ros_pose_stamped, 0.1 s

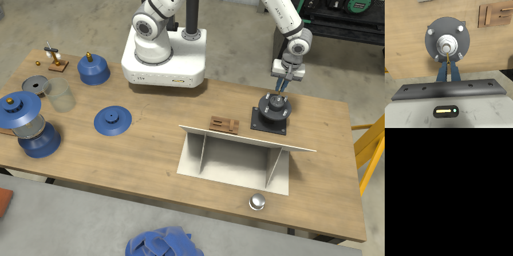R 215 518 167, 0 0 -100, -16 -99 0, 9. Base. Camera 988 190 989, -56 0 -83, -6 100 4
pose: {position: {x: 0.2147, y: 0.5178, z: 0.1668}, orientation: {x: -0.997, y: 0.080, z: -0.001, w: 0.002}}
gripper: {position: 0.0089}
base: {forward: 0.0000, left: 0.0000, turn_left: 0.000}

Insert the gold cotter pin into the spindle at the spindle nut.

pose: {position: {x: 0.2211, y: 0.5174, z: 0.1665}, orientation: {x: -0.997, y: 0.080, z: -0.002, w: 0.001}}
gripper: {position: 0.0000}
